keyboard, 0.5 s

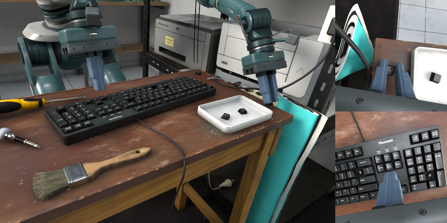R -138 216 493, 19 96 -23, -77 0 -64, 0. L 292 259 571, 25 85 -47, -90 2 -44, 15. Base. Camera 289, 3 49 87, 100 -7 0

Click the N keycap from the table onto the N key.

L> a60 r28 w8 i1 e29 x3
